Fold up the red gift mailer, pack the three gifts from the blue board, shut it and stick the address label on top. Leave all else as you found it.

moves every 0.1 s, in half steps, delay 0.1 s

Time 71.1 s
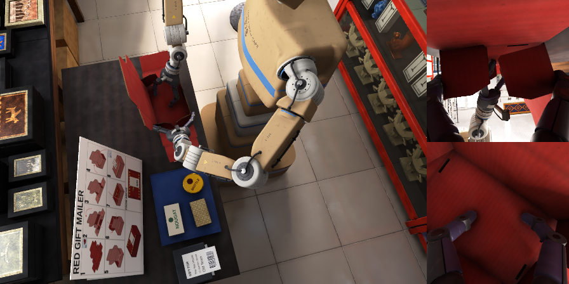C567 R464792425470588463422500563071t500457646i500546646e478697495 L475785398471547583405497469126t500589636i500412638e543724322

Li500501500
Lt500499501
Lt500499501
R504506505 Lt500497502i500505502
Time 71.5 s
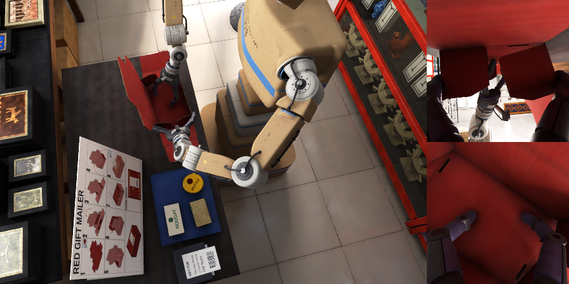C567 R464792425470588463422500563071t500457646i500546646e478697495 L475785398471547584405497469126t500590635i500411637e543724322

R505474507501498498500 L501496503t500495503i500507504
R505438512501496498500 L502496501
R501408512500496500500t500498500i500501500 Lt500495504i500508505
R501404514499498497500 Lt500496503
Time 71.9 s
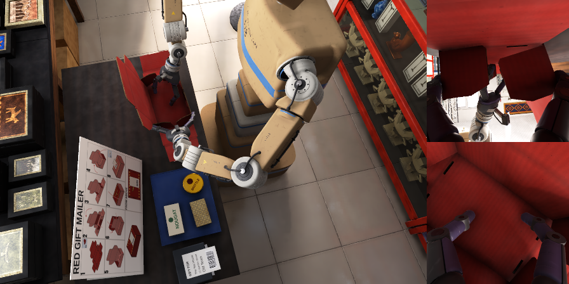C567 R464787426471588463421500562074t500455646i500545647e478692497 L475785398471547584405497469126t500590636i500412637e543724322

R498412529497510489500 Lt500497502i500506503
R490418547493524480500 Lt500499501i500503502
R485432565488536471500e502460576 Lt500500499i500502501
R483444568488540468500 Li500501501
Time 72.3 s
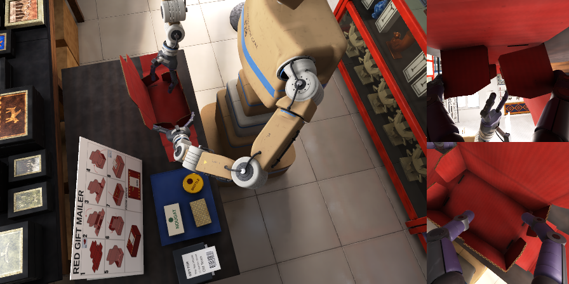C567 R464769431475589462426507567076t500454646i500546646e477680506 L475785398471547584405497469126t500589637i500414638e543724322

R490466547492528477500 Li500501500
Lt500499501i500501500
R501496503501502498500 Li500502501
Lt500497502i500506503
